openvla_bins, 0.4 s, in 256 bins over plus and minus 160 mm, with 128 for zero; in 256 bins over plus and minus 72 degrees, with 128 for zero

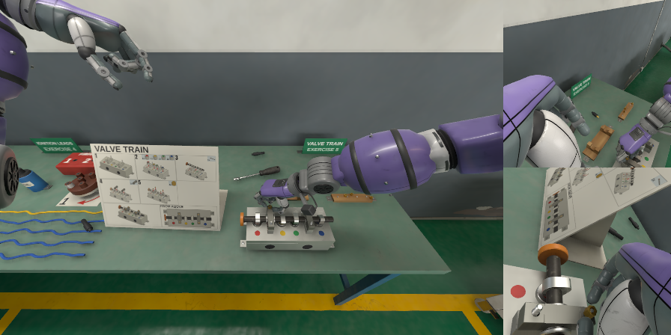R 58 134 547, -4 73 68, -88 -35 32, 9, tips 18 30 107, 18 64 108, 6 43 74, -10 40 66. L -224 -168 313, 49 84 22, -64 52 -57, 25, tips 15 -19 125, 15 -75 125, 6 -43 74, -10 -40 66. Base. Head 0 42. Camera 576, 0 -74 -67

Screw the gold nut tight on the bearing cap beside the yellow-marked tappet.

128 127 129 129 115 116 23 128 128 128 128 128 128 128 128 128 128 128 128 128 128 128 128 128 128 66 128 128 128 128 128 128 128 128 128 128 128 128 128 128 128 128 128
